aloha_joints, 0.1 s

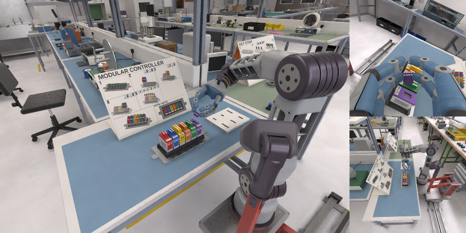R joints 25 -8 121 54 112 -58, 574 86 160, -18 92 -36, 89 31 34, 5, tips 18 -11 147, 18 11 146, -18 16 148, -18 -16 148. Torso joints 111. Base. Camera 137 493 520, 69 -46 -55, -57 -82 -4
[0.434, -0.142, 2.105, 0.951, 1.948, -1.009, 0.04, 0.018, -0.011, 0.147, 0.018, 0.011, 0.146, -0.018, 0.016, 0.148, -0.018, -0.016, 0.148, 0.111, 0.000, 0.000, 0.000]

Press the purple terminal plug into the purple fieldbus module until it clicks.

[0.510, -0.091, 2.196, 1.079, 1.933, -0.808, 0.04, 0.018, -0.011, 0.147, 0.018, 0.011, 0.146, -0.018, -0.014, 0.133, -0.018, 0.014, 0.133, 0.111, 0.000, 0.000, 0.000]
